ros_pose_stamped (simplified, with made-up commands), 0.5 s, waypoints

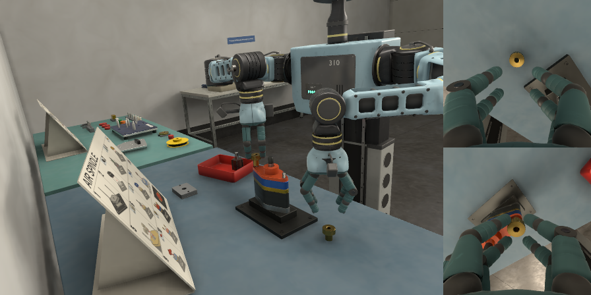R 470 18 1025, 0 0 -100, -70 -71 0, 16, tips 19 -16 131, 19 16 131, -19 16 131, -19 -16 131. L 465 231 941, 0 0 -100, 63 -78 0, 39, tips 19 28 131, 19 -28 131, -19 -28 132, -19 28 131. Base. Camera 1025 597 1297, -58 -76 -30, -77 63 -11
right_pose: {position: {x: 0.4705, y: 0.0180, z: 1.0252}, orientation: {x: 0.925, y: -0.381, z: 0.000, w: 0.002}}
right_gripper: {position: 0.0162}
right_thumb: {thumb_x: 0.0186, thumb_y: -0.0159, thumb_z: 0.1314}
right_index: {index_x: 0.0186, index_y: 0.0165, index_z: 0.1314}
right_middle: {middle_x: -0.0186, middle_y: 0.0160, middle_z: 0.1310}
right_ring: {ring_x: -0.0186, ring_y: -0.0156, ring_z: 0.1311}
left_pose: {position: {x: 0.4652, y: 0.2307, z: 0.9409}, orientation: {x: -0.942, y: -0.335, z: 0.001, w: 0.000}}
left_gripper: {position: 0.0395}
left_thumb: {thumb_x: 0.0186, thumb_y: 0.0277, thumb_z: 0.1307}
left_index: {index_x: 0.0186, index_y: -0.0279, index_z: 0.1309}
left_middle: {middle_x: -0.0186, middle_y: -0.0283, middle_z: 0.1315}
left_ring: {ring_x: -0.0186, ring_y: 0.0277, ring_z: 0.1308}
base: {forward: 0.0000, left: 0.0000, turn_left: 0.000}

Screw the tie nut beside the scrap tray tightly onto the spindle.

right_pose: {position: {x: 0.4706, y: 0.0182, z: 1.0184}, orientation: {x: 0.957, y: -0.291, z: -0.002, w: -0.001}}
right_gripper: {position: 0.0166}
right_index: {index_x: 0.0186, index_y: 0.0181, index_z: 0.1308}
right_middle: {middle_x: -0.0186, middle_y: 0.0163, middle_z: 0.1316}
right_ring: {ring_x: -0.0186, ring_y: -0.0159, ring_z: 0.1312}
left_pose: {position: {x: 0.4652, y: 0.2309, z: 0.9409}, orientation: {x: -0.942, y: -0.335, z: 0.001, w: -0.001}}
left_gripper: {position: 0.0394}
left_thumb: {thumb_x: 0.0186, thumb_y: 0.0282, thumb_z: 0.1305}
left_index: {index_x: 0.0186, index_y: -0.0277, index_z: 0.1309}
left_middle: {middle_x: -0.0186, middle_y: -0.0282, middle_z: 0.1316}
left_ring: {ring_x: -0.0186, ring_y: 0.0281, ring_z: 0.1308}
base: {forward: -0.0001, left: 0.0002, turn_left: 0.000}
